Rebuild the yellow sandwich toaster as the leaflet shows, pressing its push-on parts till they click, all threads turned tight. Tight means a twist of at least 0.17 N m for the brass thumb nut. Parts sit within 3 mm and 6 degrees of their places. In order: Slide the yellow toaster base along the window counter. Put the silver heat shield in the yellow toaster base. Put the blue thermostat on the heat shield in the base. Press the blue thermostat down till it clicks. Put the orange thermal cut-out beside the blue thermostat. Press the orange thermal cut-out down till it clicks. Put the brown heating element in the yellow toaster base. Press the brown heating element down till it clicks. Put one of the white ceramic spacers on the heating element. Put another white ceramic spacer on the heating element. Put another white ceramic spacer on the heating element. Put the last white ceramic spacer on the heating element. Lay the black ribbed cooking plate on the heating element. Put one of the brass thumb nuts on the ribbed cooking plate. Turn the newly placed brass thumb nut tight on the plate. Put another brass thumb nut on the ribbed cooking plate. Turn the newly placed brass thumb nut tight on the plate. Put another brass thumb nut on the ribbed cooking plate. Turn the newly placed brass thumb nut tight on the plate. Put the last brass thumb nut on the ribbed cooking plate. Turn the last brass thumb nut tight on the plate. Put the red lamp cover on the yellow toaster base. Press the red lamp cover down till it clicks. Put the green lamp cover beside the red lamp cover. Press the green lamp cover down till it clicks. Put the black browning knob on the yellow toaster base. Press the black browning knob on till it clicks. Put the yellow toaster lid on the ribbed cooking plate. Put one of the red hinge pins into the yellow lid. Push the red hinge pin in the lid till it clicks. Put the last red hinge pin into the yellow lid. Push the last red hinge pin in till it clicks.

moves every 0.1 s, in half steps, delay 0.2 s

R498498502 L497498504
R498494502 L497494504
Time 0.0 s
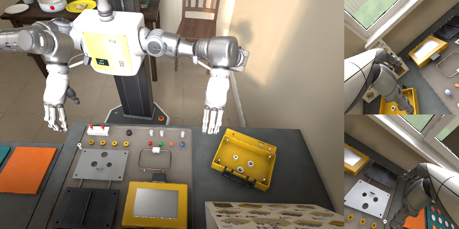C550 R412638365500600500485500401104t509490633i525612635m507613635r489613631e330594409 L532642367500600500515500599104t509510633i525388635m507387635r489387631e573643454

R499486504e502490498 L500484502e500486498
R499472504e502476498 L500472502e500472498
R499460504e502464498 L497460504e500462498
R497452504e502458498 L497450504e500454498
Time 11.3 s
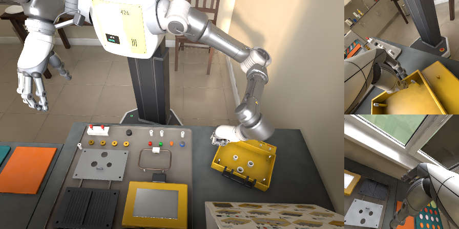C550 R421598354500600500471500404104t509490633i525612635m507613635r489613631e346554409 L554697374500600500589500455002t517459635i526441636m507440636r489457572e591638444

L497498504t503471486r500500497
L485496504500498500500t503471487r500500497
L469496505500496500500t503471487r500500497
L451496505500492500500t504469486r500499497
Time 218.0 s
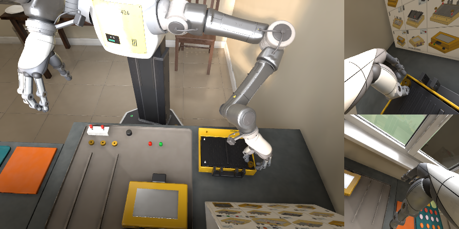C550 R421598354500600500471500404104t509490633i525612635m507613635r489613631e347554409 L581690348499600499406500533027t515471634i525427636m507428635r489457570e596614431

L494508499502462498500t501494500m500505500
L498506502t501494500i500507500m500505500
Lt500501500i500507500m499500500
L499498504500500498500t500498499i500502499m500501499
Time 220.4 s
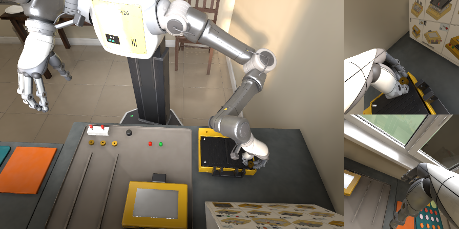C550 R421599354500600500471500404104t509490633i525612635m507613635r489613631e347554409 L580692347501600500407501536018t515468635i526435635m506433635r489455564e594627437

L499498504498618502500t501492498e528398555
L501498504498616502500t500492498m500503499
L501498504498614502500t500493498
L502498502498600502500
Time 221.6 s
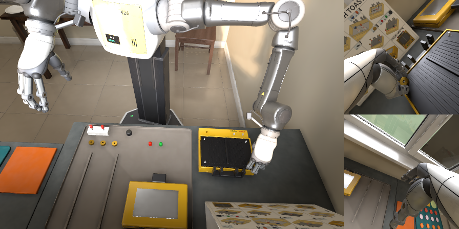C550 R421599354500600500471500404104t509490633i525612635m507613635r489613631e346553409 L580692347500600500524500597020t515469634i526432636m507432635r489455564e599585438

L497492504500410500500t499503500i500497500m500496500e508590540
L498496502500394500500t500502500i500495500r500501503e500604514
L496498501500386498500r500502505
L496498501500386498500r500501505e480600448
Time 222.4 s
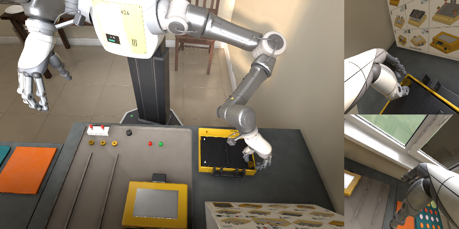C550 R421599354500600500471500404104t509490633i525612635m507613635r489613631e347554409 L581690348500600499409500541028t515471634i526427636m507428635r490456570e597618440

L494508501504444499500t501496500i500506500m500505500e476514442
L498506502502484498500i500504500e491500476
Li500504500m500505500
L500498502500500500500t500502500i500505500m500505500e502486490
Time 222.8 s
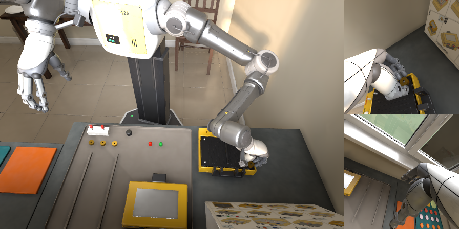C550 R421599354500600500471500404104t509490633i525612635m507613635r489613631e347553409 L580692348501600500401500485022t515469634i526432635m507431635r490457571e590629425

Lm500505500e502482486
L498500502500512500500t500497499i500500499m500501499
L498498502500556500500t501493499i499501499m500501499r500500497e525446524
L499498504500596500500e537426552
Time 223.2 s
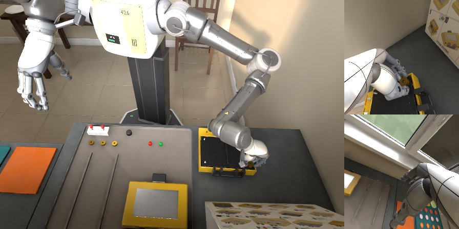C550 R421599354500600500471500404104t509490633i525612635m507613635r489613631e347554409 L581692347501600500401501488019t515470634i526435636m507435636r490457571e591625424

L499496504500612500500t500495499i499503499m500502499r500500497
L499496504500616502500t500495499m500502499r500500497
L500496502500616502500t500495499r500500497
Re505502497 L500496502498616502500t500496499r500500497e511402534
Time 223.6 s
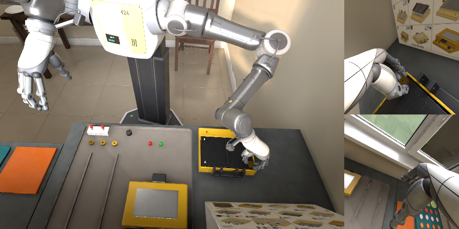C550 R421598354500600500471500404104t509490633i525612635m507613635r489613631e346553409 L581693347501600501420500560018t516468634i525433635m507435635r490457568e598607436

L500496502498616502500t500496499r500499498
L498496502498616502500
L498496502498616502500t499495499i500504499r500499499
L499494504498602502500t500497500i500502500m500501500
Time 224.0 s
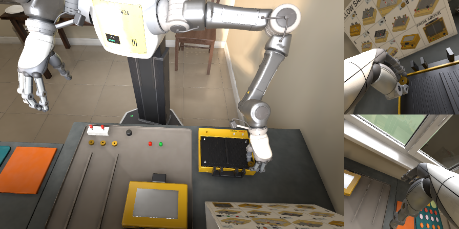C550 R421598354500600500471500404104t509490633i525612635m507613635r489613631e346554409 L580693347501600500493500600018t516468634i525434635m506435635r490456565e599589440

L501492504500560502500t500499500i499500500m500501500
L501488504500506502500t500501500i500499500m500499500r500501501
L499484504500450500500i500499500
L499482506500410500500t500500499i500499500m500498500e509514534
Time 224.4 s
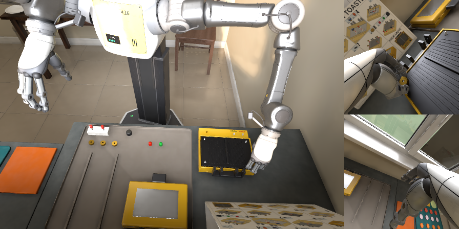C550 R421599354500600500471500404104t509490633i525612635m507613635r489613631e346554409 L580692347500600500539500592019t515469634i525433635m506435635r490455564e598584435

L499486506498392500500t500501500i500498500e507528519
L500492502498386500500t500502500i500497500m500497500
L498496500500384498500i500497500m500495500r500500503
L498498502500384498500r500500505
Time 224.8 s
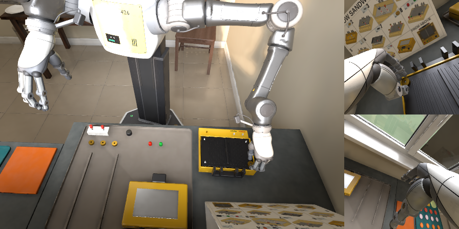C550 R421598354500600500471500404104t509490633i525612635m507613635r489613631e346553409 L581690347499600499465501594022t515470634i525431635m506432635r490456565e599589440

L497496504500384498500i500498500
L497498506502384498500r500500503e475616442
L495502503502386498500
L494506501502394498500t500499500i500502500m500501500r500500501
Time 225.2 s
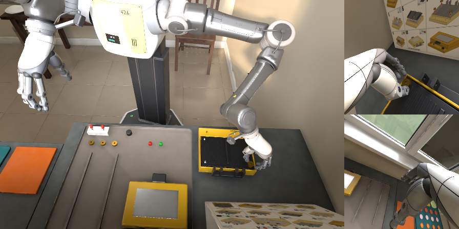C550 R421599354500600500471500404104t509490633i525612635m507613635r489613631e347553409 L581690347499600499410500544027t515471634i525428635m506428635r490456570e598604435

L492508501502434498500t501496500i500505500m500505500
L496508501503476496500i500505500
Li500505500m500505500
Lt500501500i500505500m500505500
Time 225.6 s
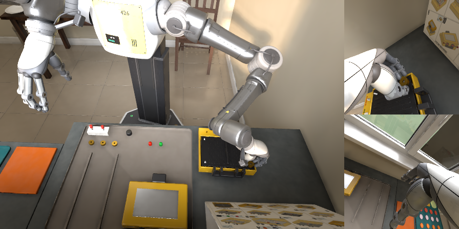C550 R421599354500600500471500404104t509490633i525612635m507613635r489613631e347554409 L580692347500600500401500486022t515469634i525431635m506431635r490456571e591624424

Li500505500m501500500
Lt500498499i500501499m500501499
Lt501493499i499501499m500502499r500500498
Lr500500497
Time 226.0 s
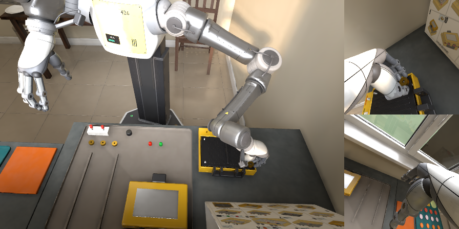C550 R421598354500600500471500404104t509490633i525612635m507613635r489613631e347554409 L581692347501600500401501485020t515470634i526435636m507433635r490456571e590625424

Lt500495500r500500497
L498498502t500496499r500500497e491526503
Lr500499498e482556511
Li500503499r500499498e476572514
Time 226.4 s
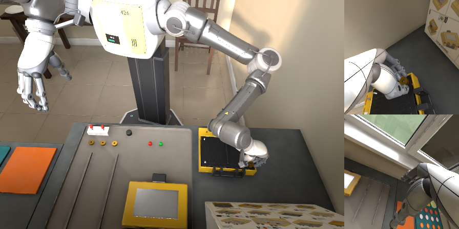C550 R421599354500600500471500404104t509490633i525612635m507613635r489613631e347554409 L580692347501600500401501485019t515469634i525434635m507433636r490456568e590626423

Lt500496499e470574514
Lt500495499r500500498e470562510
hold
L499498504
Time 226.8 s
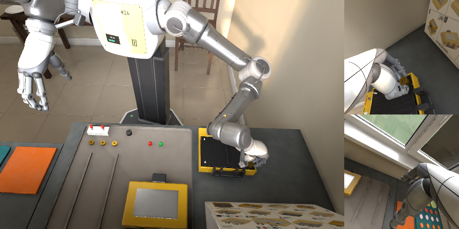C550 R421598354500600500471500404104t509490633i525612635m507613635r489613631e347554409 L580692347500600500401500485019t515469634i526434635m507433636r490455566e586638427

Lr500499499
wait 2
L500498502500546500500e539442524
L500498502500592500500
L501496506500612502500e562392572
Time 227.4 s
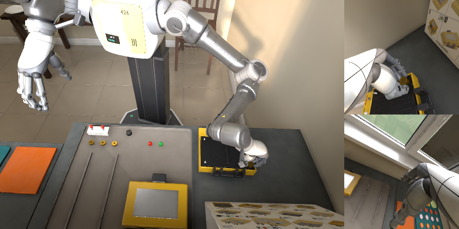C550 R421599354500600500471500404104t509490633i525612635m507613635r489613631e347553409 L580692348501600500401501485018t515468634i526434635m507433636r490455564e584642428

L501496506500616502500
L499498504500616500500e538396567
L498498502498616502500
L498498502498616502500
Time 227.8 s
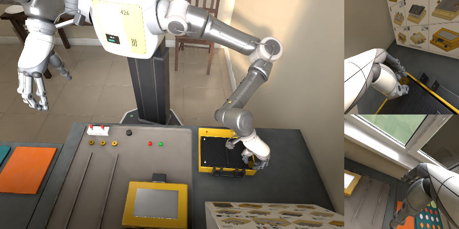C550 R421598354500600500471500404104t509490633i525612635m507613635r489613631e347554409 L581693348501600501418500557018t515468634i526434635m507435635r490455564e597621441

L497496504498614502500e509394495
L497498504498598502500
L498498502500582502500i499505499m500502499
L498498502500572502500t500496499
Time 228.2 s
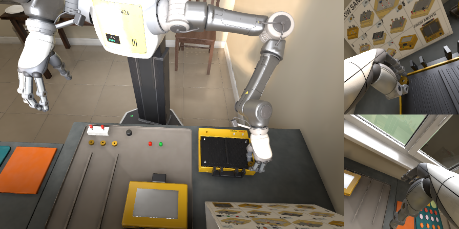C550 R421598354500600500471500404104t509490633i525612635m507613635r489613631e346554409 L581693347501600500497500600018t516468634i526433636m507435635r490455564e600594444

L499494504500548502500t500498500i500502500m500501500
L503492507500520502500t500499500i501500500m500499500
L499490504500488500500
L499486506500456500500t500500499i500498500m500499500e515532547
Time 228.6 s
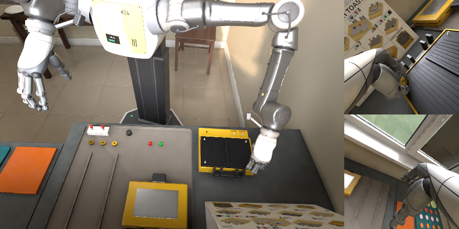C550 R421599354500600500471500404104t509490633i525612635m507613635r489613631e346554409 L580692347500600500539500592019t515469634i525434636m507434635r490455564e597582433

L499484506500438500500i500498500e518550557
L499486504498428500500t500502500i500497500m500498500e516570557
L498492502498412500500i500497499m500497499e510594540
L498496502500394498500i500497500m500495500r500501503e500604514
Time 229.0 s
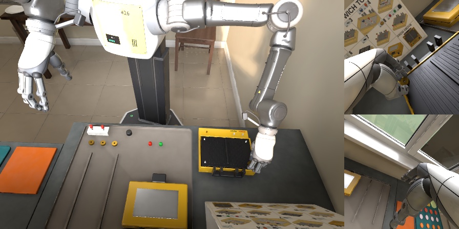C550 R421598354500600500471500404104t509490633i525612635m507613635r489613631e346554409 L581691347500600500513500599021t515469634i526431636m507433635r490455564e600588442

L498496502500384498500r500501505
L496496501500382498500r500501506e478600444
L496504501500382498500r500501504
L494506501502394498500r500501503
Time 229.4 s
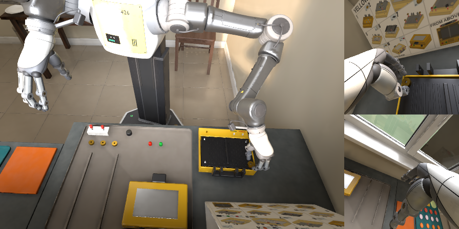C550 R421598354500600500471500404104t509490633i525612635m507613635r489613631e346553409 L581690348500600499442500582027t515471634i526428636m507429635r490456566e600608446

L492504501502438498500
L494500501502478498500
hold
hold
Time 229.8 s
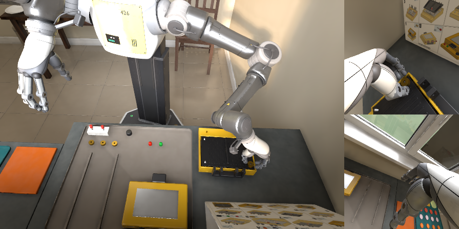C550 R421599354500600500471500404104t509490633i525612635m507613635r489613631e347554409 L580691348500600499403500524027t515471634i526428636m507428635r490457571e594626434

L500500502500486500500i500499500m500499500
L500504500500472500500e484524473
L498504500500478500500
L498502502t500498500i500504500m500502500
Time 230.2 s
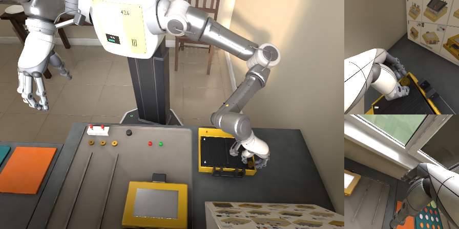C550 R421598354500600500471500404104t509490633i525612635m507613635r489613631e346554409 L580691348500600500402500519027t515471634i526428636m507428635r490457571e593628433

Lt501495500i500507500m500505500
Lm500505500
Lt501496500i499507499m500505500
Lt500501500i499502499m500505500
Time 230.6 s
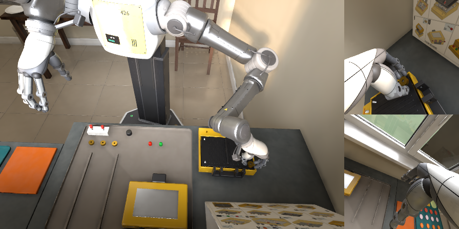C550 R421598354500600500471500404104t509490633i525612635m507613635r489613631e347554409 L580692348500600500400500509021t515468634i526432636m507430635r490457571e591630431

Lm500505500
Lt501493499i499505499m500503499
Lt502478493i498513496m500509495r500499498
Lt504465486i497519493m499515492r500500497
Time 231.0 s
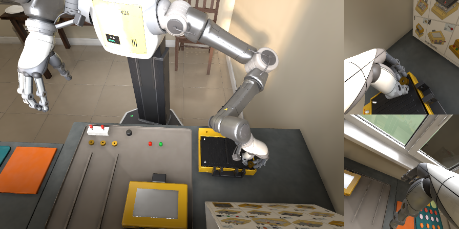C550 R421599354500600500471500404104t509490633i525612635m507613635r489613631e347554409 L580692347500600500400500509019t515469634i526433636m507435636r490457571e591630431

Lt503470488i497517494m499513493r500500497
L500496502500502500500t502474490i497516494m499512494r500500497
L500496502500512500500t503471488i497518493m500513493r500500497
L500496502500522500500t503467486i497520493m500515493r500500497
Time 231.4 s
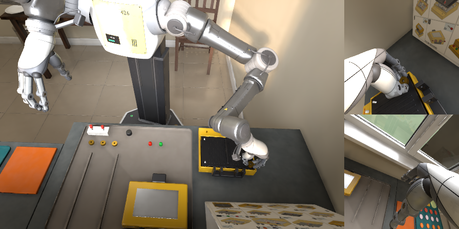C550 R421599354500600500471500404104t509490633i525612635m507613635r489613631e347554409 L580692348500600500400500509015t516466634i526434636m506436635r490456569e591630431

L500496502500526500500t504464483i496521491m500516491r500500497
L500496502500528500500t503467486i496518493m500515493r500499497
L500496502500528500500t504464483i495519492m499516492r500499497
L500496502500526500500t503470488i496516494m499513494r500499497
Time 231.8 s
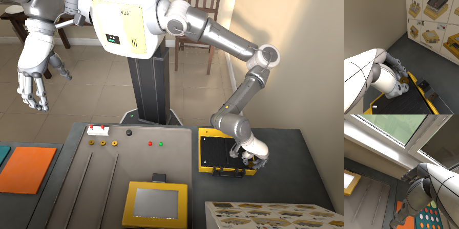C550 R421598354500600500471500404104t509490633i525612635m507613635r489613631e347554409 L580693348500600500403500522013t516465634i527436635m506436635r490456565e593627433

L498496502500516500500t502472489i496515494m499512494
Lt503469487i496517493m500513494r499499498
Lt503465484i496519491m500515492r499498499
Lt504464483i496520491m500516492
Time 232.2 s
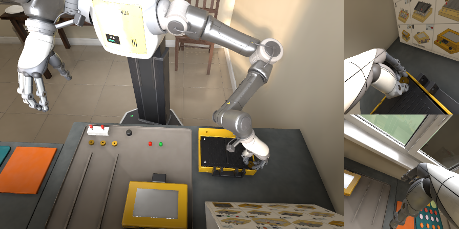C550 R421598354500600500471500404104t509490633i525612635m507613635r489613631e347554409 L580692347500600501408500539014t516465634i526435636m506436635r490455561e595623436

L500496502498502500500t502471488i497517493m500512494
L500496502498512500500t502471488e505484505
L500496502500522500500t503467486i496518493m500514493
L500496502500526500500t504464483i495520492m500516492
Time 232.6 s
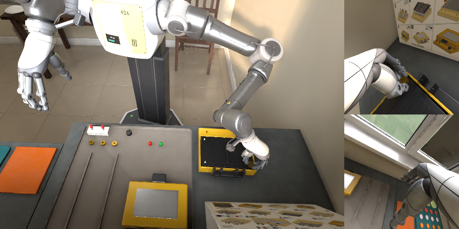C550 R421599354500600500471500404104t509490633i525612635m507613635r489613631e347554409 L580693347500600500409500541013t516465634i527436635m506436635r489453560e595623437

L500496502500528500500t503464483
L500496502500528500500t503467485i496519492m500514493
L500496502500526500500t502473489i498517493m500511495
L500496502498516500500t502469487i497519493m500513494
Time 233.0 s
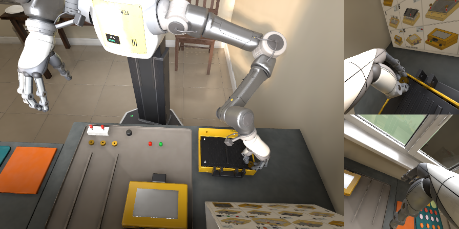C550 R421599354500600500471500404104t509490633i525612635m507613635r489613631e346554409 L580692347500600500420500560014t516465634i525435636m506436635r489453560e598617440

Lt501474490i497515494m500510495
Lt502472489i496516494m500511495
Lt502469487i497518493m500513494
L500496502500502500500t503464483i496521491m500516492
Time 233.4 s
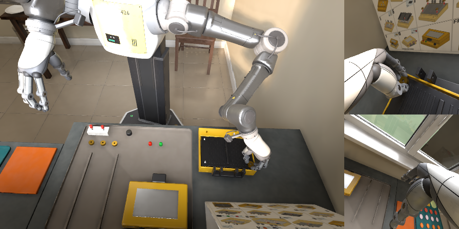C550 R421598354500600500471500404104t509490633i525612635m507613635r489613631e346554409 L580692347500600500424501565014t516466634i526435636m506436635r489453560e598615442

L500496502500512500500t503464483
L500496502500522500500t503464483
L498496502500526500500t503464483m498515493e505474505
L498496502500526500500t503464483
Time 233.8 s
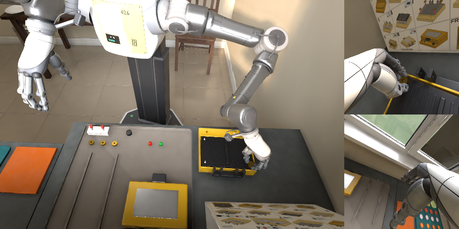C550 R421599354500600500471500404104t509490633i525612635m507613635r489613631e347554409 L580692348500600500428500569014t516466634i526435635m508436635r489453560e598614442

L500496502500528500500t503464483
L500496502500526500500t503464484
L500496502500516500500t503464484
Lt503464483
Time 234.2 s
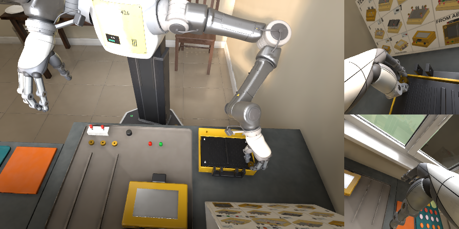C550 R421598354500600500471500404104t509490633i525612635m507613635r489613631e346554409 L580692348500600500443500582013t516465634i525435636m505436635r489453560e600609444

Lt502464483
Lt502464483
L500496502498502500500t502464483
L500496502500512500500t502464483
L500496502500520500500t502464483
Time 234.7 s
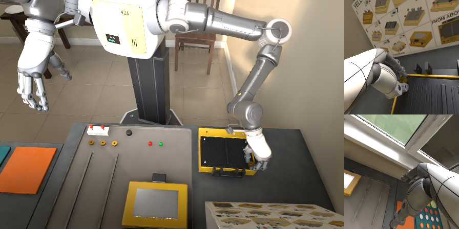C550 R421599354500600500471500404104t509490633i525612635m507613635r489613631e346554409 L580692347500600500447500585013t516465634i525435636m505436635r489453560e600607445

L500496502500524500500t502464483
L500496502500524500500t502464483
L500496502500516500500t501464483
Lt501464483
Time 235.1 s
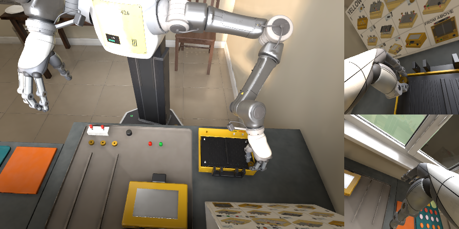C550 R421598354500600500471500404104t509490633i525612635m507613635r489613631e347554409 L580693348500600500462500592013t516465634i525435636m505436635r489453560e600604446

Lt501464483
Lt501464483
Lt500472489i497517493m501511495
Lt500490497i499506498m500504498
Lt500501500i500499500m499500500
Lm500499500
Li500499500
Lt500500499m500499500
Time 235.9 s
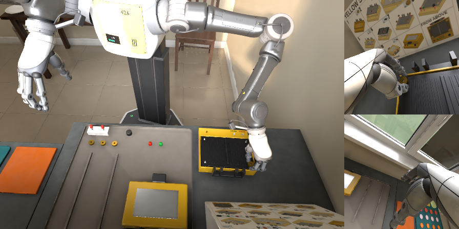C550 R421599354500600500471500404104t509490633i525612635m507613635r489613631e346554409 L580692347500600500464500593017t516467634i525434636m504436635r489453560e601603447

Lt500502500i500497500m500497500
Lt499505500i500493500m500492500r500501503
Lt499505500i500493499m501492500r501503506
Lt500503500i500497499m502495500r501503507
Lt500500501r500502507
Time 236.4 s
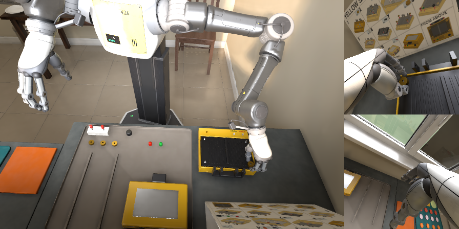C550 R421599354500600500471500404104t509490633i525612635m507613635r489613631e346554409 L580692347500600500464500593026t515471634i526428636m505429635r489454562e601603446

Lt500499500i500501500
Lt500499500r500500503
Lr500500502
hold
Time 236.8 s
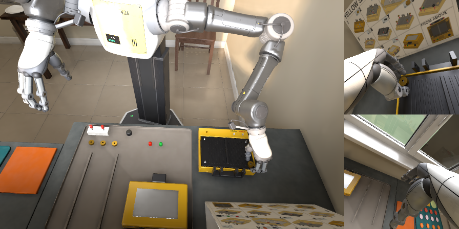C550 R421599354500600500471500404104t509490633i525612635m507613635r489613631e346554409 L580692347500600500464500593029t515472634i525427635m507426635r489457570e601603447

L500496502500496500500
L500492502500472500500e498514490
L499488504498444500500e494534483
L498492502498432500500
L498502502500434500500
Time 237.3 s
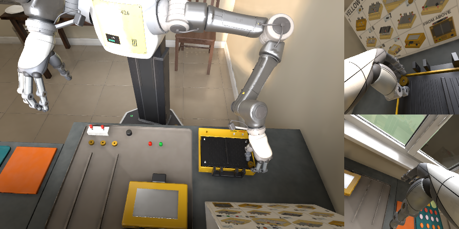C550 R421598354500600500471500404104t509490633i525612635m507613635r489613631e346554409 L580692347500600500456500590029t515472634i525427635m507426635r489457571e600604446

L498506502502458498500
L498504502502484498500t500499500m500501500
Lt501496500i500503500m500505500
hold
